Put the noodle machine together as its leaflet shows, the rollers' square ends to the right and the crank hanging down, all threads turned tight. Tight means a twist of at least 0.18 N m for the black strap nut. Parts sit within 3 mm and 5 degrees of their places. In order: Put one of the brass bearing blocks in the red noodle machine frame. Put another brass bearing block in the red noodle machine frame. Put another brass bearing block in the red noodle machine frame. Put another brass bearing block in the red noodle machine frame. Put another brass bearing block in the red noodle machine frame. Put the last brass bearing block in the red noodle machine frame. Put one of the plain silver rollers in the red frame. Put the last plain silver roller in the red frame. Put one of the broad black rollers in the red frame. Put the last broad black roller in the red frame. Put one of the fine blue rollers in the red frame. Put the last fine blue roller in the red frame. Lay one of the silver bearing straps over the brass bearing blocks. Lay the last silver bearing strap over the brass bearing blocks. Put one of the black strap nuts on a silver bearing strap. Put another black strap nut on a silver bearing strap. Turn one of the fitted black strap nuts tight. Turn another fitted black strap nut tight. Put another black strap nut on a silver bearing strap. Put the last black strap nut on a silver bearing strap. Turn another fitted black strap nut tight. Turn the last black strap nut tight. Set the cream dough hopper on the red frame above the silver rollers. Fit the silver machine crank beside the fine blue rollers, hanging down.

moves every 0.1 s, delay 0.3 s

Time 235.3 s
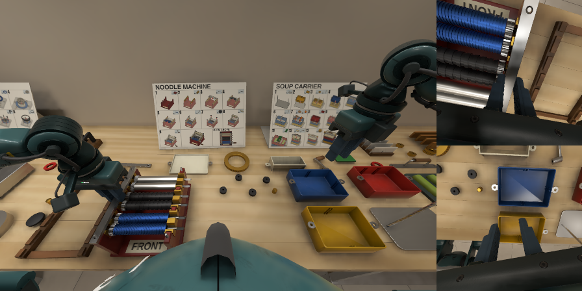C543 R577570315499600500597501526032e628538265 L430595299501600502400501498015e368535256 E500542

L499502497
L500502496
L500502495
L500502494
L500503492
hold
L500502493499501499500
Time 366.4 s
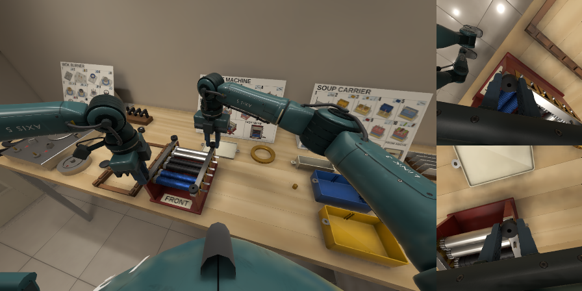C543 R495592351500600499593500463025e558547310 L444592314500600501482499598024e380528277 E500542

hold
hold
hold
hold
R500500500500506500500
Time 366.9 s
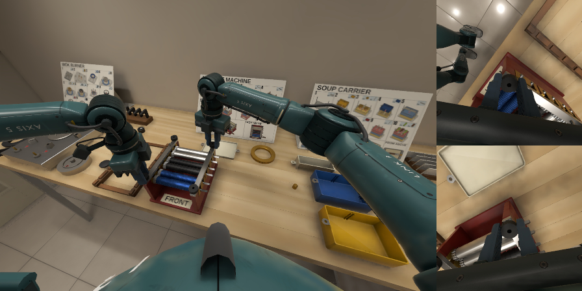C543 R495592351500600499587500450024e558547310 L444592314499600501482499598024e380528277 E500542

R500500500500512500500
R500500500500510500500
R500500500500505500500
hold
hold
hold
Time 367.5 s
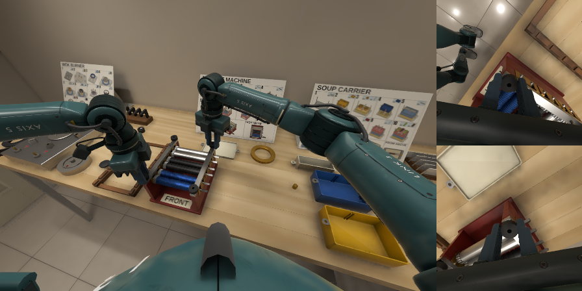C543 R495592351499600499581500442024e558547310 L444592314499600501482499598024e380528277 E500542

L500500500500519500500
L500500500500537500500
L500500500500544500500
L500500500500545500500
L500500500499544500500e501500501
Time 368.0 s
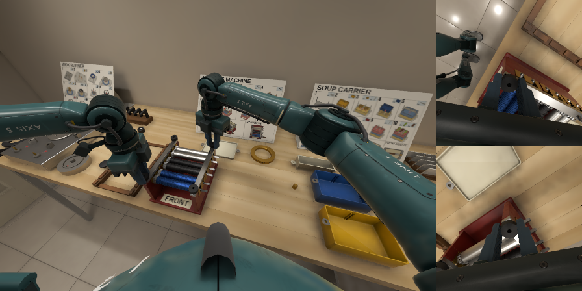C543 R495592351499600499581500441024e558547310 L444592314500600501510499600024e380529277 E500542

L500500500499543501500
L500500500500533501500
R500500500500500500500 L500500500500493500500
hold
hold
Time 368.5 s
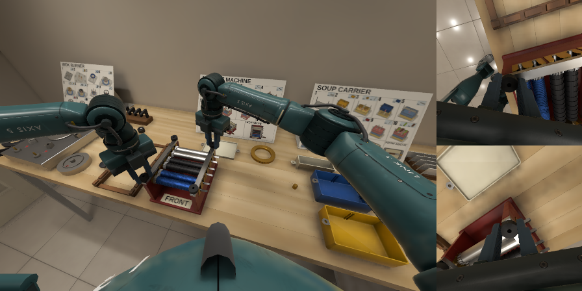C543 R495592351499600499581500441024e558547310 L444592314500600501572500569024e379530277 E500542

hold
hold
L500500500500506500500
L500500500500512500500
L500500500500510500500
hold
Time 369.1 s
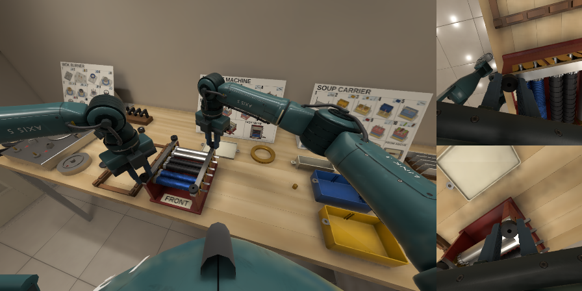C543 R495592351499600499581500441024e558547310 L444592314500600501564500577024e379530277 E500542

hold
hold
hold
R500500500500500500512 L500500500500501500512
hold
hold
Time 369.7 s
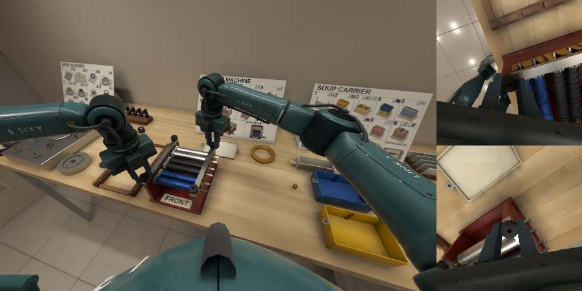C543 R495592351499600499581500441024e558547310 L444592314500600501572500570024e379530277 E500542

hold
R500494500 L500495500
R500484500 L500486500
R500476500 L500478500e501488498
R501474500 L500474500
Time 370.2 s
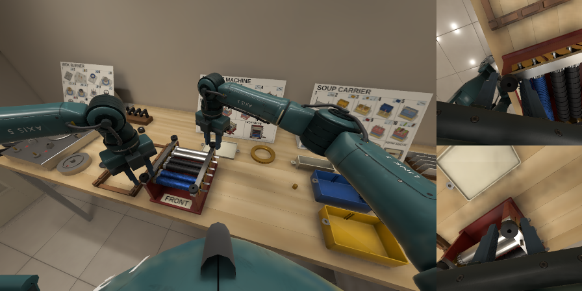C543 R495591351499600499581500441036e558546310 L444591314500600501572500569036e379530277 E500542

R505480500500501500523 L496477500
R512490499500504500500 L491484500
R525499499500508500500 L481486500
R540504498500512500500 L469484501
R550506497500515499500e546504493 L464484501
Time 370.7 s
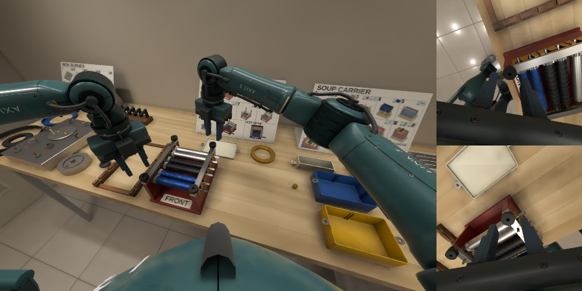C543 R497581351499600500580500440041e558541311 L443580314500600501572499569036e379526275 E500542

R554507496499517499500e549499489 L466485500499500500500
R555507496499517500500e548499486 L473488500
R556507497500517500500 L481491501
R556507497499517500500 L489495500
R555506497499517500500
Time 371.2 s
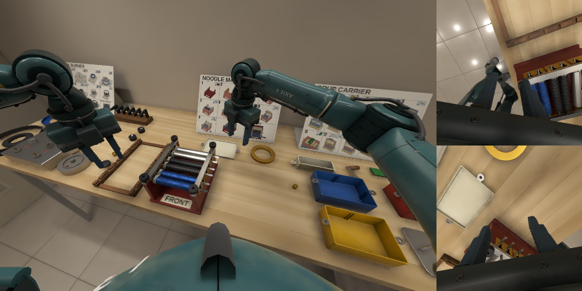C543 R524584349499600500559500419059e584543306 L425572314501600500572499569036e372528263 E500542

R555507497500517499500
R556507497500518499500
R556507497500518500500
R555507497500517500500
R555506497500517499500
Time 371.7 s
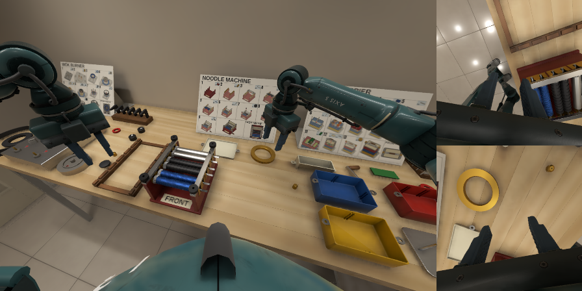C543 R551587348500600500533500406059e602544296 L422570314500600500572500569036e371528261 E500542

R555506497499517499500
R555507497499517500500
R556507497500517500500
R552506497500516499500
R545505497500514499500
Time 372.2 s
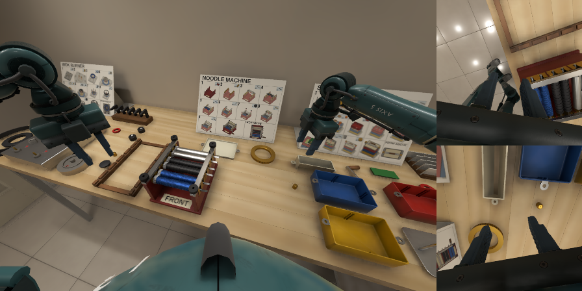C543 R585591346499600500497499400059e619546280 L422570314500600500572500569036e371528261 E500542

R535504498500511500500
R523503499500507500500
R513502500500504499500
hold
hold
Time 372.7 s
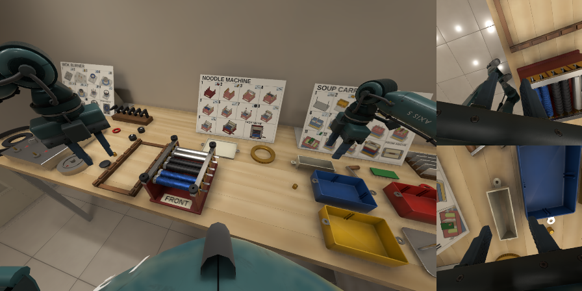C543 R606594344499600500475499403059e624546272 L422570314500600500572500569036e371528261 E500542

hold
R499510503
R498521506
R497531508500501500500
R497536509501501500500e495507507
R498536505e496509505
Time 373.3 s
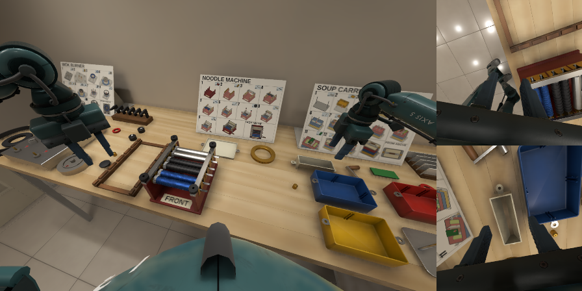C543 R608596345500600500473500404059e624546272 L422570314500600500572500569036e371528261 E500542

R500530502e498509500
R501522500
R500514500
R499506500
hold
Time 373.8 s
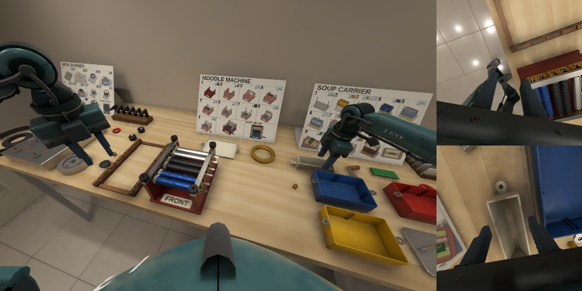C543 R607613348500600500472500404059e622551275 L422570314500600500572500569036e371528261 E500542

R500500500
hold
R500500500500500500460
R500500500500500500460
R500500500500500500460
R500500500500500500490
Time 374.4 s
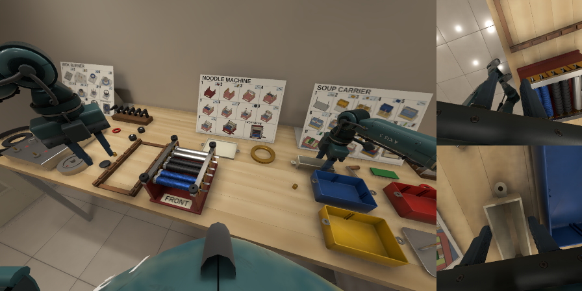C543 R607617348500600500472500404059e621552275 L422570314500600500572500569036e371528261 E500542

R500499500500500500490
R500492500500500500490
R500482500
R500470500
R500463500
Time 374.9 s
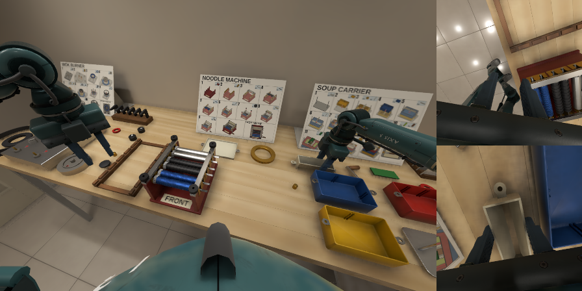C543 R607617348500600500472500404049e622552275 L422570314500600500572500569036e371528261 E500542

R500464500
R500471500
R500479500
R500486500
R500494500
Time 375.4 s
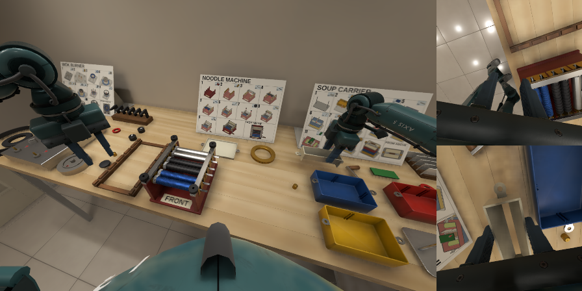C543 R607602348500600500472501404049e623548274 L422570314500600500572500569036e371528261 E500542

hold
hold
R500489500
R499477500
R492468500
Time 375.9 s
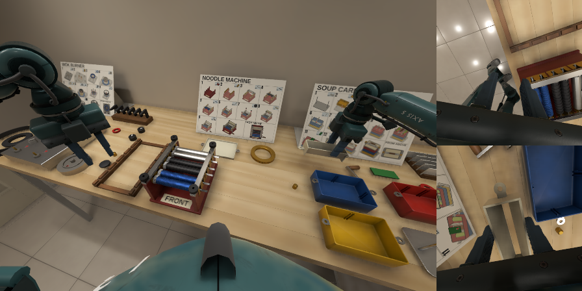C543 R607595348500600500472500404049e623546274 L422570314500600500572500569036e371528261 E500542

R483467500
R471476499
R460488499500499500500
R451496499
R447498499
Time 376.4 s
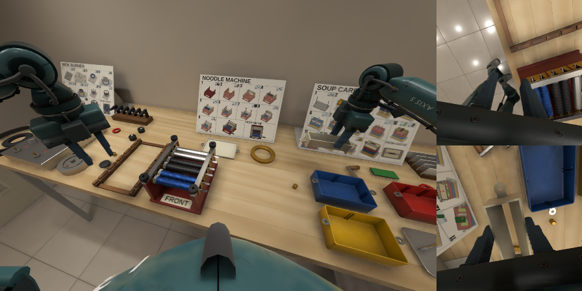C543 R603583348500600501472501404049e622543276 L422570314500600500572500569036e371528261 E500542

R445500499499499501500e484499519
R446500499e481499521
R446499499e479498522
R445500499
R445499499
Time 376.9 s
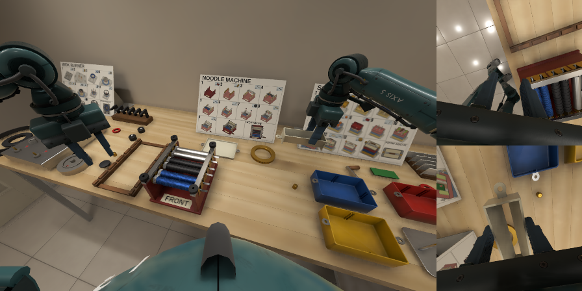C543 R577580348500600500473500404049e615542285 L422570314500600500572500569036e371528261 E500542

R446499499500499500500
R446500499
R446500499
R445499499
R446499499500499501500
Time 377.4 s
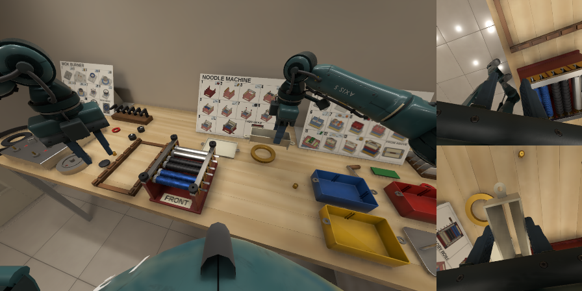C543 R547579347500600500474500403049e601541297 L422569314500600500572500569036e371528261 E500542

R446499499
R446499499
R446499499
R446500499501499500500
R447500499
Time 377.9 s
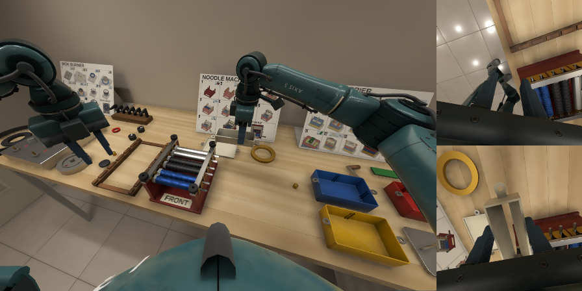C543 R514579347500600500475499403049e575539309 L422569314500600500572500569036e371528261 E500542

R449499499
R459499499
R470501500500499501500
R482505500 L500500500
R490508500
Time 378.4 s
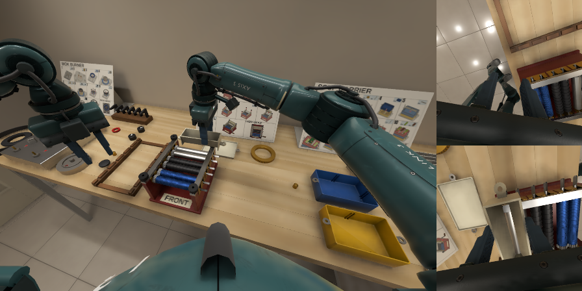C543 R486579346500600500476500403049e549537310 L422569314500600500572500569036e372528261 E500542

R496506500
R499502500
hold
hold
R501501500500501500500
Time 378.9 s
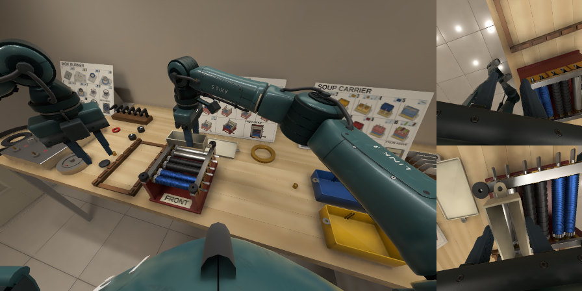C543 R479582346499600500477500403049e544538309 L422569314500600500572500569036e371528261 E500542

R501503500500502499500
R501505500500502499500
R501505500500502499500
R501505500
R500505500
R500506500
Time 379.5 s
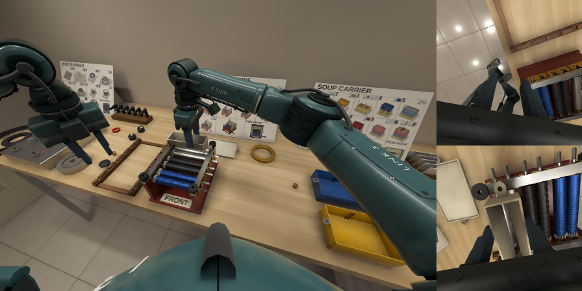C543 R479583346501600500474500403049e544539309 L422570314500600500572500569036e371528261 E500542

R500506500
R500505500
R500505501
R500505500
R500505500
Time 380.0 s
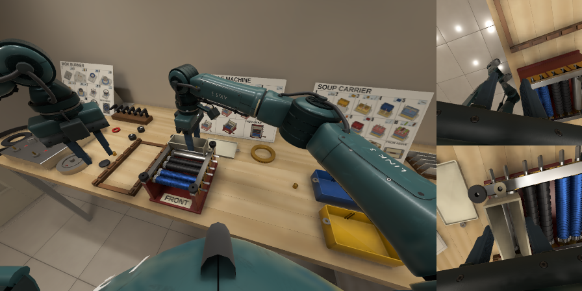C543 R479586346501600500474500404049e544540309 L422569314500600500572500569036e371528261 E500542

R500505500
R500505501
R500505501
R500500501500500500500
hold
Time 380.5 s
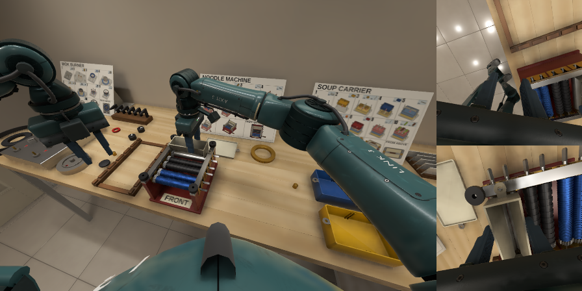C543 R479589346500600500474500404049e544542310 L422569314500600500572500569036e371528261 E500542

hold
hold
hold
hold
R500500500500500500513
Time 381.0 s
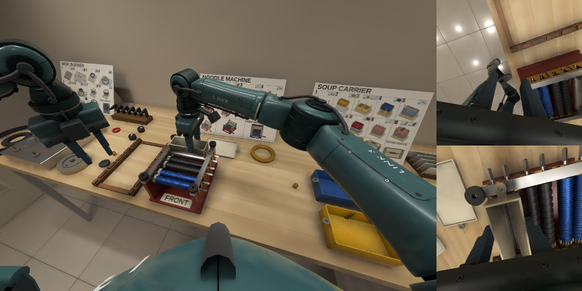C543 R479588346500600500473500404049e544542310 L422569314500600500572500569036e371528261 E500542

hold
hold
hold
R500497500
R500488500
R500479500
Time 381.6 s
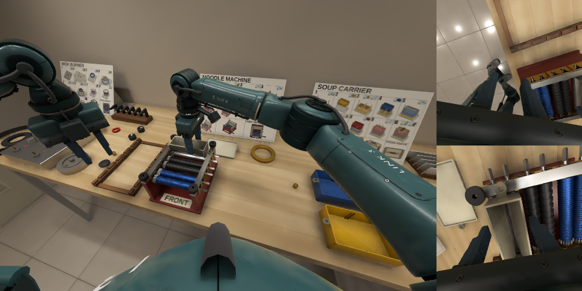C543 R479588346500600500473500404062e544541310 L422569314500600500572500569036e371528261 E500542

R500474500
R502477500500499499472
R508486500500494499500
R519496500500488500500
R534502501499480501500
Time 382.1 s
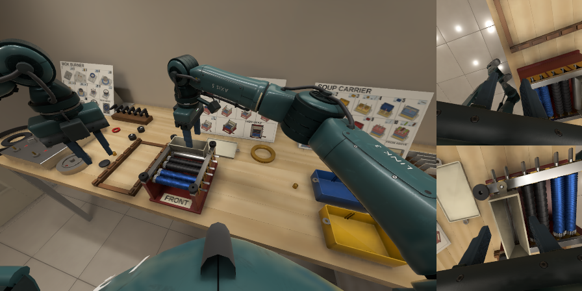C543 R479579346500600500474500404062e544537309 L422569314500600500572500569036e371528261 E500542

R546505501499473500500
R552506500500469500500
R554506500500467500500
R554505500499466500500
R554506500499466500500
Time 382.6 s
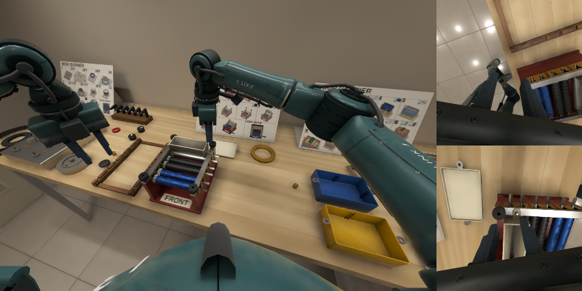C543 R496578346501600500508500400034e557537310 L422569314500600500572500569036e371528261 E500542

R554506500500466500500
R554506500500467500500
R554506500500467500500
R554506500499467500500
R554506500499466500500
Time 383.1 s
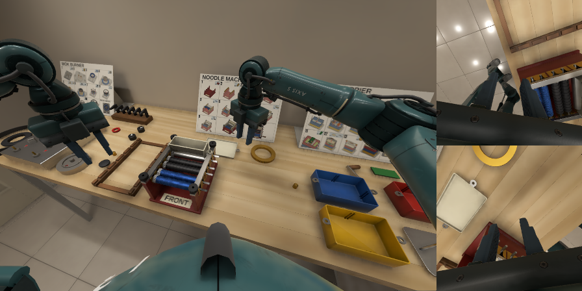C543 R525582346500600500566500425034e584540306 L422569314500600500572500569036e371528261 E500542

R554506501500466500500
R554505501500466500500
R554505500500466500500
R554506500500466500500
R554506500500466500500
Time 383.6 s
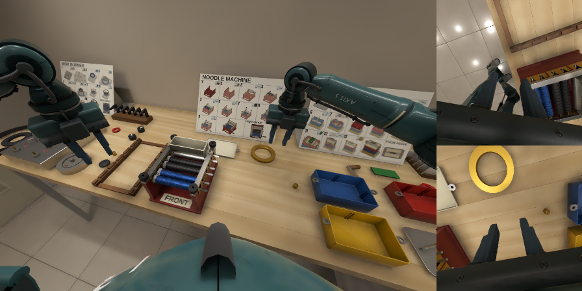C543 R555585346500600500598500478034e605542294 L422569314500600500572500569036e371528261 E500542

R554506501500466500500
R554506501500466500500
R554506500500467500500
R554506500501467500500
R555506501501466500500
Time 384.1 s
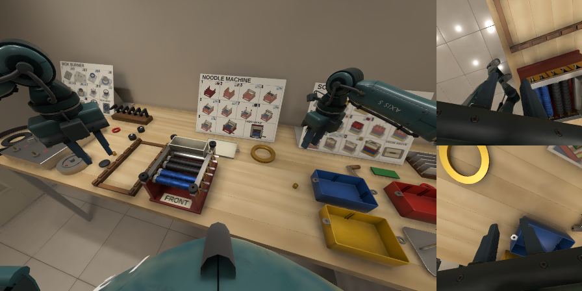C543 R588588346500600500589500546034e620543279 L422569314500600500572500569036e371528261 E500542

R554506501500466500500
R553506501500466500500
R554506500501466500500
R552505500501467500500
R549505500500469499500
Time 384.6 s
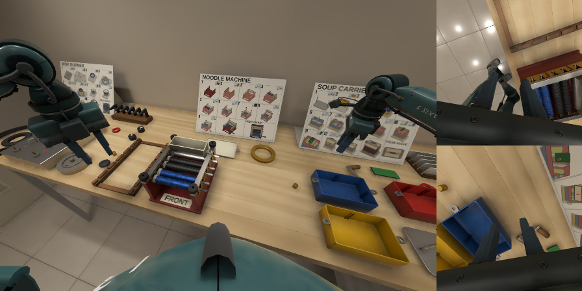C543 R614591346500600500550500586034e624544273 L422569314500600500572500569036e371528261 E500542

R539504501500475499500
R528504501500482500500
R517507501501489500500
R509508501501494499500
R504505500500497499500
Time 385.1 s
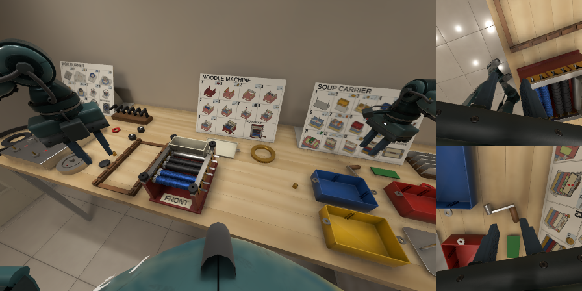C543 R640594346500600500499500600034e624544272 L422569314500600500572500569036e371528261 E500542

hold
hold
R502511502500501500500
R504523503500502500500
R506535504500502500500
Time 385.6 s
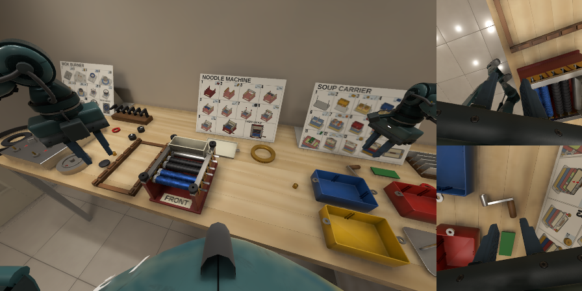C543 R643597346500600500490500600034e623544274 L422569314500600500572500569036e371528261 E500542

R507542504500502500500
R505541502500502500500
R502534501
R500523500
R500515500
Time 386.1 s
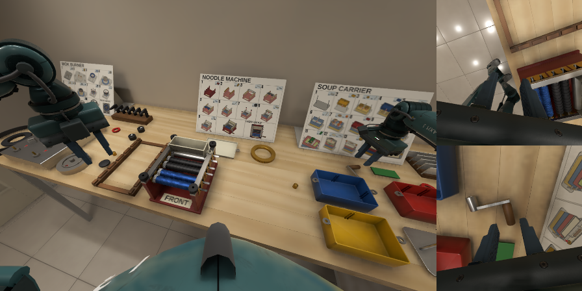C543 R646613348500600500494500600034e620549277 L422569314500600500572500569036e371528261 E500542

R500507500
hold
hold
R500500500500500500466
hold
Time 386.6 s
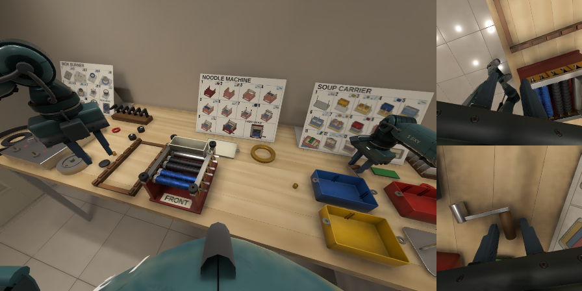C543 R646622348500600500494500600034e618554280 L422569314500600500572500569036e371528261 E500542

hold
hold
hold
hold
R500498500
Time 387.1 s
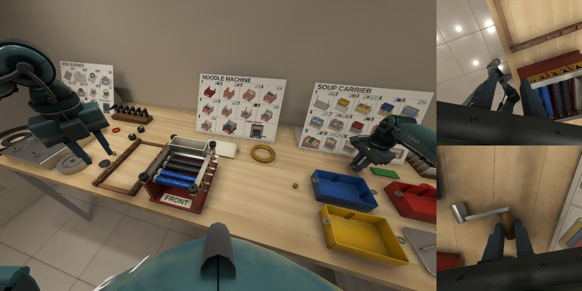C543 R646622348500600500494500600017e618554279 L422569314500600500572500569036e371528261 E500542

R500488500
R500476500
R500462500
R499451499
R495450496500501500500e510476490
R489455492500502500500e511481485
R479462485499504500500e514487478
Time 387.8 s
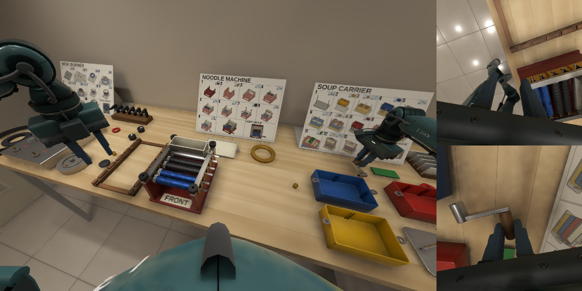C543 R646612348500600500494500600017e620550278 L422569314500600500572500569036e371528261 E500542

R470470478499506500500
R463476473499508501500
R459477471500508501500
R458477470500508501500
R458477471499508501500
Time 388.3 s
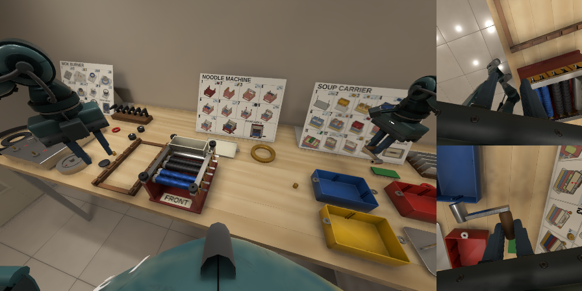C543 R637589342501600500500500600017e627541267 L422569314500600500572500569036e371528261 E500542

R457478471499509501500
R458478471499509501500
R463480473499507501500
R469484478499506501500
R478489485500505501500
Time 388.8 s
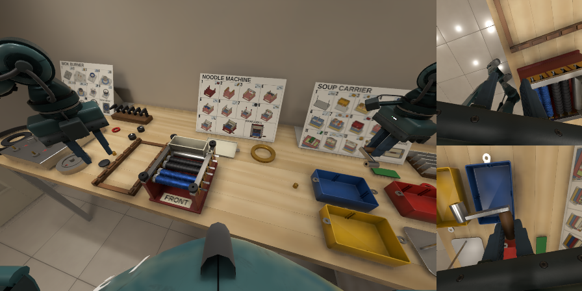C543 R615577326501600501516499599017e632539254 L422569314500600500572500569036e371528261 E500542

R486493491
R493496496
R497498499
hold
hold
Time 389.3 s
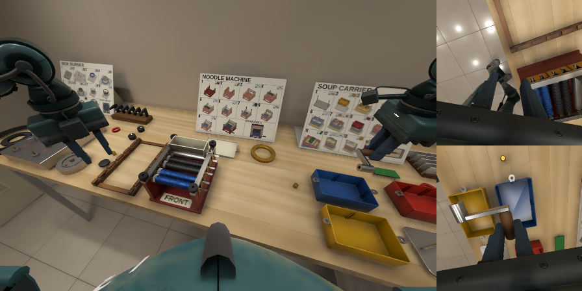C543 R601569316500600501526499597017e633538251 L422569314500600500572500569036e371528261 E500542

B499500500
B493504500
R500500500500501500500 B481511500
B467519500
B457524500
B451527500
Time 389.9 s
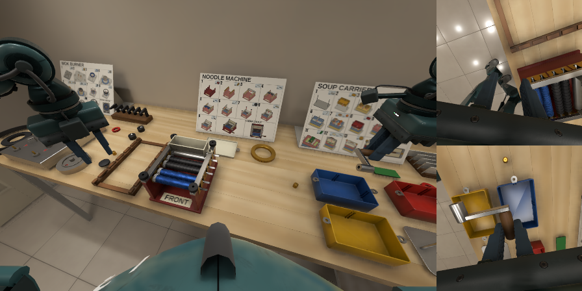C543 R600569315500600500525500597017e632538251 L422569314500600500572500569036e371528261 E500542

B452527500
B457525500
B465520500
B477513500
hold
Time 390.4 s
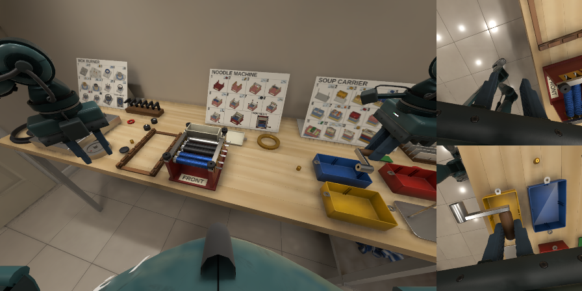C543 R600569315500600501526499596017e631538250 L422569314500600500572500569036e370528259 E500542

hold
hold
hold
hold
hold
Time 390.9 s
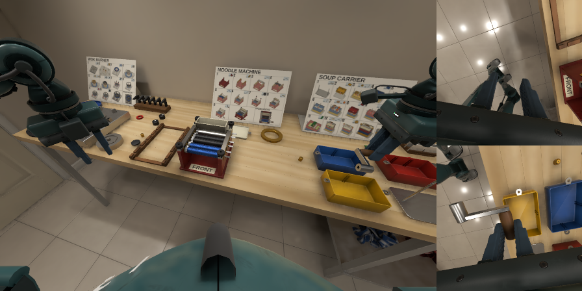C543 R600569315500600501526500596017e632538251 L422569314500600500572500569036e371528261 E500542

hold
R489502503503500499500
R476504505507500498500
R462507509511500497500
R453509512514500497500
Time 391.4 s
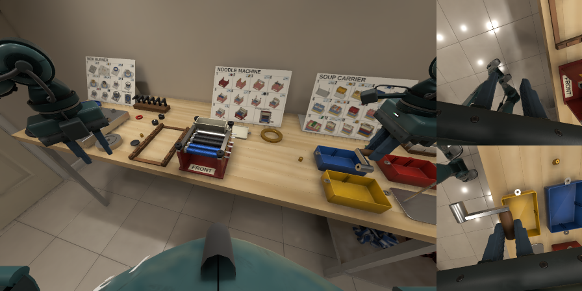C543 R600569315500600501526500596017e632538251 L422569314500600500572500569036e371528261 E500542

R448510513515500496500
R447510513516500496500
R447510513516500496500
R447509513516500497500e477501542
R447509513516500497500e471502546
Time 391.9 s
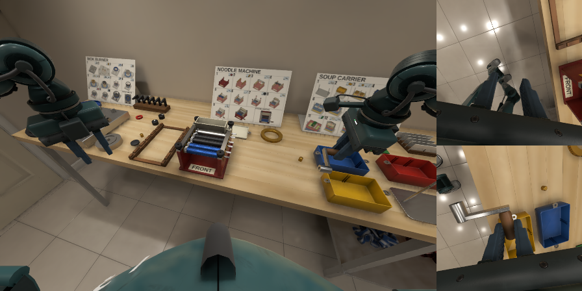C543 R579573321506597521526478594017e630539260 L422569314500600500572500569036e371528261 E500542

R448508513516500496500e464503548
R447508513516500496500
R447507513516500496500
R447508512515500496500e445495542
R448508511515500496500e440480536
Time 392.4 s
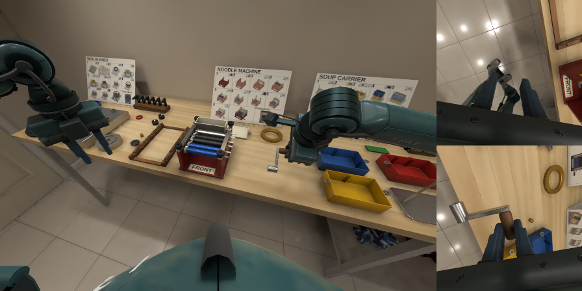C543 R547578329514584552523446581017e610541290 L422569314500600500572500569036e371528261 E500542

R454506510514499497500e442474526
R461506509512499497500e447476518
R473503506508500498500e460480510
R483501504505500499500e474485505
R492501502e489493502
